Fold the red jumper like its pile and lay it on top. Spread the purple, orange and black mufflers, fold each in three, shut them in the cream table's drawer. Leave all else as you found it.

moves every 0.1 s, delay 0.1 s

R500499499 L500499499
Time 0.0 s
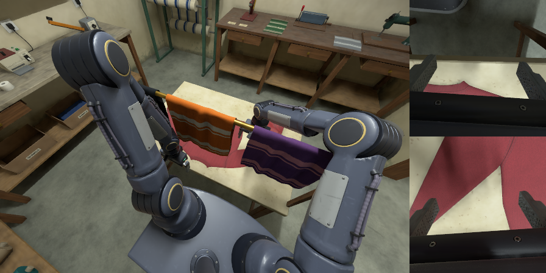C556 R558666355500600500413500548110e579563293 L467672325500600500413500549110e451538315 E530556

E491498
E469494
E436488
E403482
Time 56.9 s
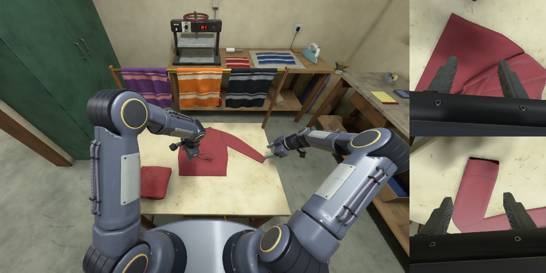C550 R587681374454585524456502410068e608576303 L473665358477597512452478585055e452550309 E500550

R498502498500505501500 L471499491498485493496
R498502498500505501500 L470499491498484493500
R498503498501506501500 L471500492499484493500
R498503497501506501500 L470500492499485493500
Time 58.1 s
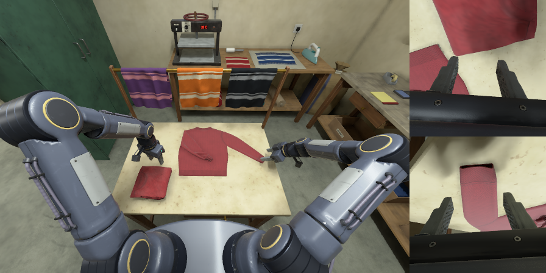C550 R586686373456582537436500423068e611578300 L437666349504600499406504533051e422548298 E500550

R499522500 L472506495499485494500
R500522500 L472507495498485493500
R500516499 L472508495498485494500
R500510499 L477506496499488496500
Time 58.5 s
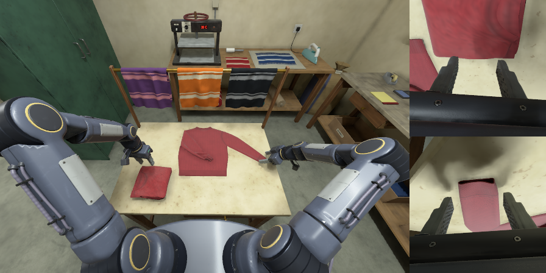C550 R586694373456582537436500423068e613584302 L425669347513599499402514511051e414551296 E500550

R499508499 L484504496500491497500
R500504499 L492502498500496498500
hold
L500499499500500500500
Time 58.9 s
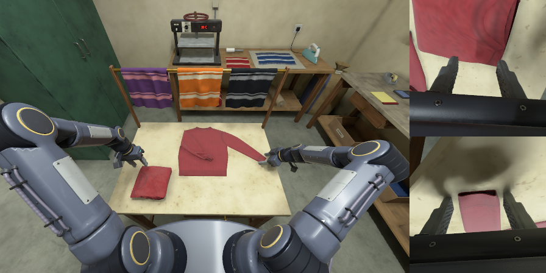C550 R586697373456582537436500423068e614587303 L419671346518598500402518500051e411552296 E500550

L500499499
hold
hold
R499499499
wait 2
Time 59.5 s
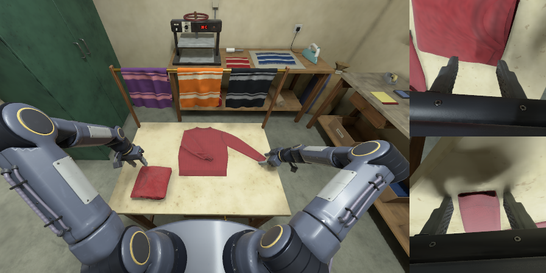C550 R585697373456582537436500423068e614586303 L419671346517598500402517500051e411552296 E500550

hold
R500499499500500500492
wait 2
R499500499
R499500499501500500492
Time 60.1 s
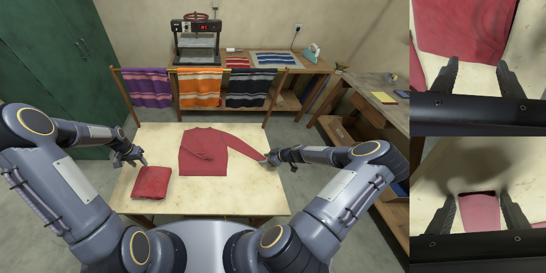C550 R586697373456582537436500423060e614586303 L419671346517598500402517500051e411552296 E500550

hold
hold
hold
R500500499500500500490
R500499499500500500490
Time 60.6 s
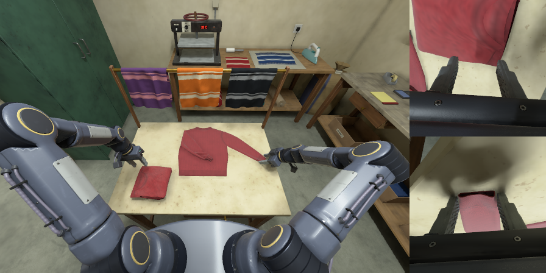C550 R585697372456582537436500423045e614587303 L419671346517598500402517500051e411552296 E500550

hold
hold
R500499499500500500493
hold
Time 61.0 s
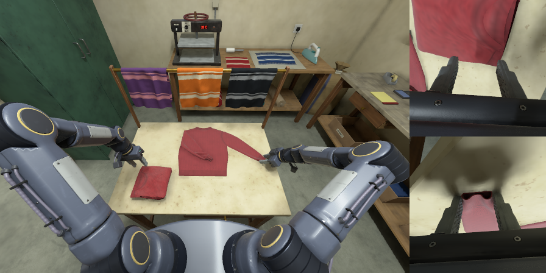C550 R585697372456582537436500423035e614587303 L419671346517598500402517500051e411552296 E500550

hold
hold
R499500500500500500492
hold
R500499499
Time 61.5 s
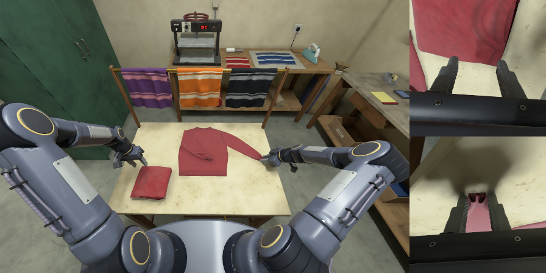C550 R585697373456582537436500423027e614587303 L419670346517598500402517500051e411552296 E500550

hold
R500499499500500500492
hold
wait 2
R499500499500500500490
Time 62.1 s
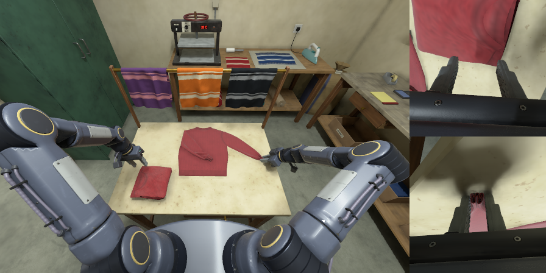C550 R586697373456582537436500423019e614587303 L419671346517598500402517500051e411552296 E500550

R499500499500500500490
R500499499500500500495
hold
hold
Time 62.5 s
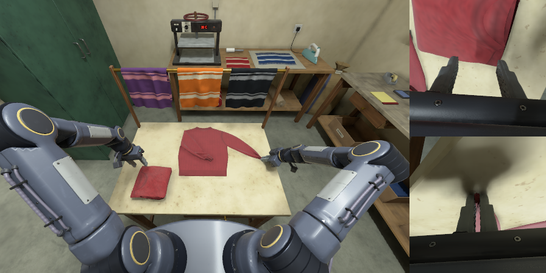C550 R586697373456582537436500423005e614587303 L419671346517598500402517500051e411552296 E500550

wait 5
R499492499500497495500
R498484499500494490500
R496478500500493488500
R495477500500493489500
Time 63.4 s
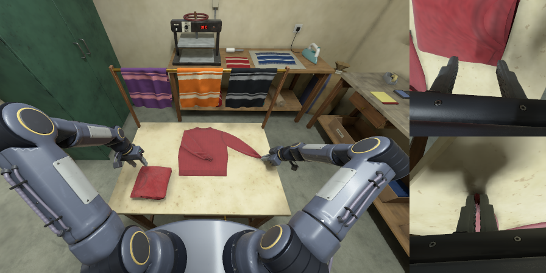C550 R585693372461586535440505420005e609578304 L419671346517598500402517500051e411552296 E500550

R494477500500493489500
R492477499500493489500
R489475499500492488500
R487475500500492488500
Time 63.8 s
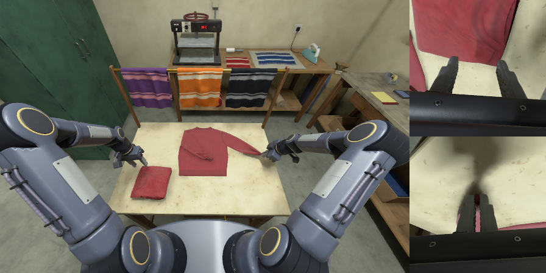C550 R582683373473591531450515414005e597566306 L419671346517598500402517500051e411552296 E500550

R483475500500493489500e461473505
R480475500499493489500e458474504
R478476500499493488500
R475476501500493488500
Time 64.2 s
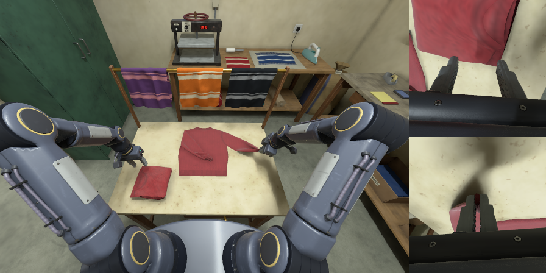C550 R575672373485595529463522410005e581554306 L419670346517598500402517500051e411552295 E500550

R472478500500493489500
R470479500500492489500
R466481501500492488500
R464483502500493488500
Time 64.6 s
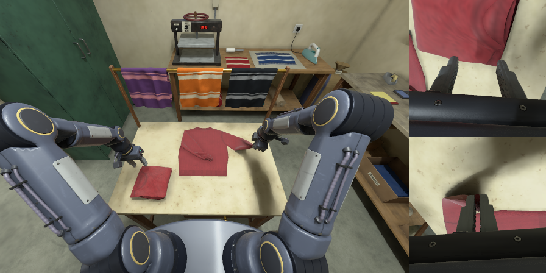C550 R563663373498596528478527406005e563547305 L419670346517598500402517500051e411552295 E500550

R461486501500493488500
R460487501500493488500
R459490501500492488500
R459493501500492489500
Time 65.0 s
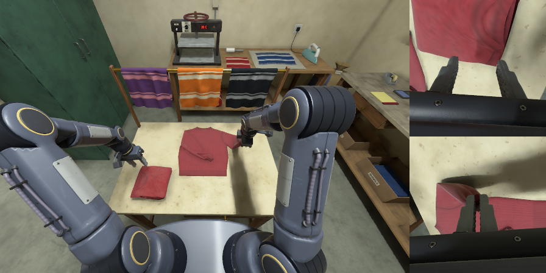C550 R546658374512595529492530405005e542545303 L419670346517598500402517500051e411552296 E500550

R459498501499493489500
R459500501500493489500e452512497
R460503501500492489500e453515497
R460506501500492489500
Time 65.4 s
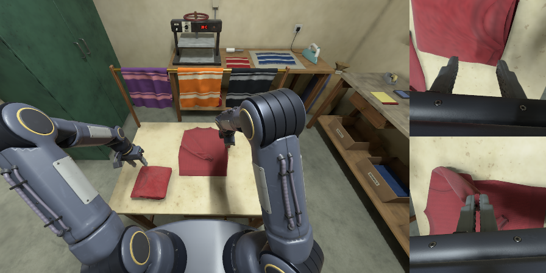C550 R528657375524592530508529405005e523549300 L419671346517598500402517500051e411552295 E500550

R463509501500493489500
R465511501500493489500
R466514500500492489500
R468516500500492489500
